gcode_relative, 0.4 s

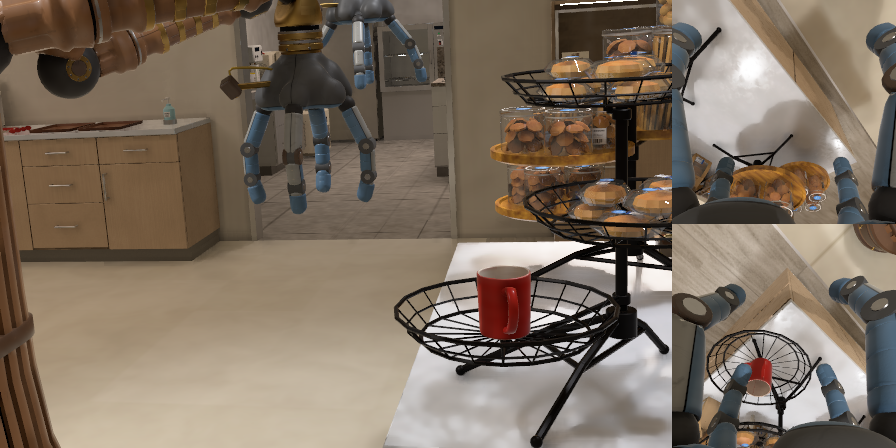R 740 -336 1233, 0 0 -100, 0 100 0, 121, tips 0 -66 187, 74 0 186, 0 74 186, -74 0 186. L 711 257 1340, 3 -2 -100, -99 -11 -2, 195, tips 0 110 179, 110 0 179, 0 -110 179, -110 0 179. Camera 1056 -1548 1446, -22 95 -21, 97 21 -6

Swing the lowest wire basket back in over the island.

T1 G91 G1 X0.0 Y0.0 Z0.0 A0.0 B0.0 C0.0 S87.6
T1 M100 (thumb) 0.0 12.9 -5.0
T1 M100 (index) -12.0 0.0 -2.3
T1 M100 (middle) 0.0 -12.0 -2.3
T1 M100 (ring) 12.0 0.0 -2.3
